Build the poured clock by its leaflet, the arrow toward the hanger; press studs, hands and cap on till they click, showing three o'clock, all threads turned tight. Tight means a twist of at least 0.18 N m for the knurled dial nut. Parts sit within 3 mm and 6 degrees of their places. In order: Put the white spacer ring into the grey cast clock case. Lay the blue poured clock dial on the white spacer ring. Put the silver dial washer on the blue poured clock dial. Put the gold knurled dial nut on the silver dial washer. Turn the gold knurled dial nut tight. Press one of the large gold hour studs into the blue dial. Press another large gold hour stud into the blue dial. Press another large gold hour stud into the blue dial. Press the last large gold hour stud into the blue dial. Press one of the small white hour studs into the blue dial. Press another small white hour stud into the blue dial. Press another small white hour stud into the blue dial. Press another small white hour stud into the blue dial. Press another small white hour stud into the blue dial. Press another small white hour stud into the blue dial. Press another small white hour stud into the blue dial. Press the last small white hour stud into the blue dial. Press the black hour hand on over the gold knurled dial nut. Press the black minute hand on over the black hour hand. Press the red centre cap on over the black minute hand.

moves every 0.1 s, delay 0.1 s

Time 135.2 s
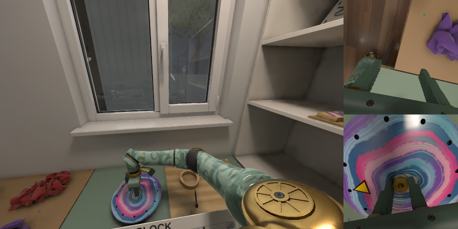C520 R455647356500600500504500400027e526582342 L353601256500600500483500599070e383554190

R501500499500535500500
R501500499500513500500
hold
hold
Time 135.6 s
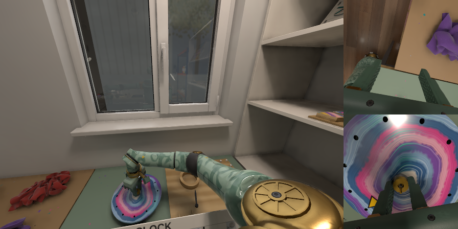C520 R455647356500600500462500408027e526585340 L353601256500600500483500599070e383554190

R501500499500475500510
R501500499500450500500
R500499499500439500500
R500499499499439500500
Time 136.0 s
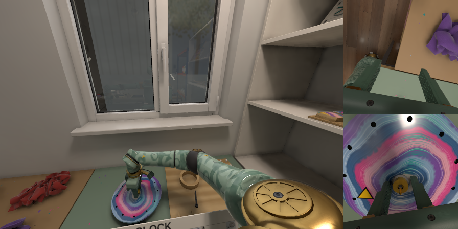C520 R455647355500600500519500402037e526582342 L353601256500600500483500599070e382554190

R500499500499440500500
R500499500500440500500
R500499500500440500500
R501499500500440500500
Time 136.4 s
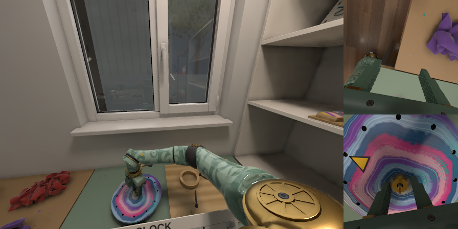C520 R455647355501600499588499453037e525577344 L353601256500600500483500599070e382554190

R501499500500439500500
R500499500500439500500
R500499500500440500500
R500499500499440500500
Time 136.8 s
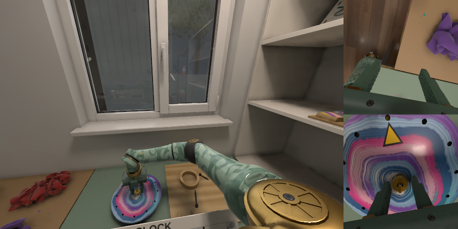C520 R455647355501600500596499529037e524574345 L353601256500600500483500599070e382554190

R501500499499440500500
R500499499500440501500
R500499500500440501500
R500499500500440500500
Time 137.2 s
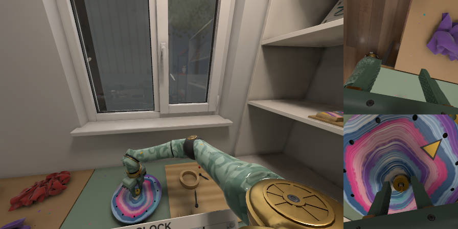C520 R455647355501600500538500593037e523570346 L353601256500600500483500599070e383554190

R500499500500440500500
R500499500500440500500
R501499500500439500500
R501500500500440500500
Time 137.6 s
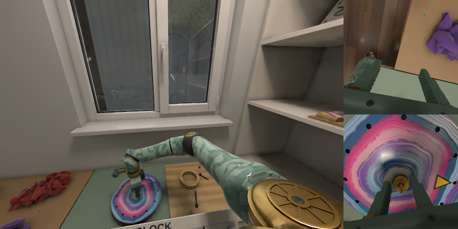C520 R455647355501600501442500581037e522566346 L353601256500600500483500599070e382554190

R500499500500440500500
R500499499500440500500
R500499500500439500500
R500500500500448499480
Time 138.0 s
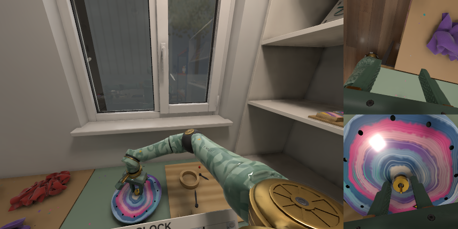C520 R455647355500600501400500505037e521563347 L353601256500600500483500599070e383554190

R500499500500489500500
R500499499500534500500
R501499499500557500500
R501500499500561500500
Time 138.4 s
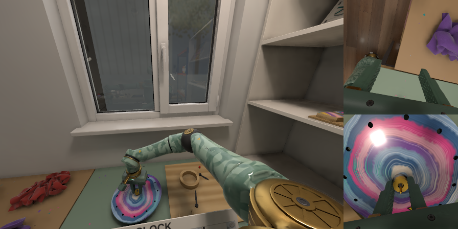C520 R455647355501600501402501520025e521563347 L353601256500600500483500599070e383554190

R501500499500561500500
R501500499500560500500
R501500499500560500500
R501500499500560500500
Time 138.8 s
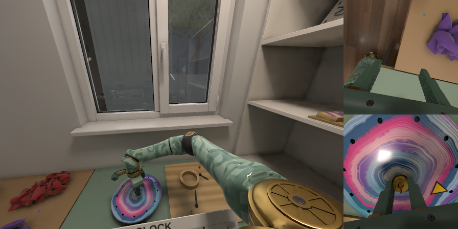C520 R455647355501600500454500589025e522566346 L353601256500600500483500599070e383554190

R501500499500561500500
R501500499500560500500
R501500499500560500500
R501500499500560500500
